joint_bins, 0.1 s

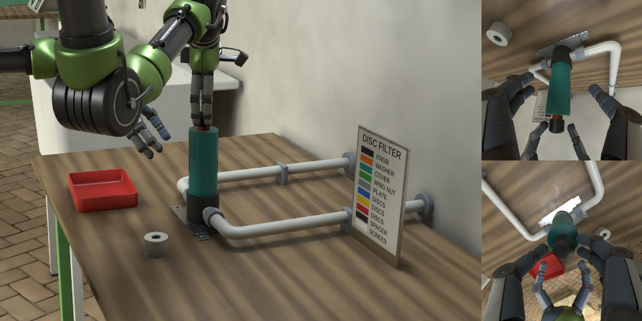R joints -29 5 110 14 -77 161, 473 28 229, 0 0 -100, -64 -77 0, 43, tips 0 -29 145, 12 31 147, -12 31 146. L joints -25 -29 121 -35 -50 -84, 406 92 167, 43 -44 -79, 71 71 0, 84, tips 0 51 145, 12 -50 147, -12 -50 147. Torso joints 733. Base. Camera -310 -1112 594, 58 75 -32, 80 -60 3

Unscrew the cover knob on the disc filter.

128 128 128 128 128 128 54 128 124 128 128 126 128 128 126 128 128 128 128 128 128 128 171 128 128 128 128 128 128 128 128 128 128 128 128 128
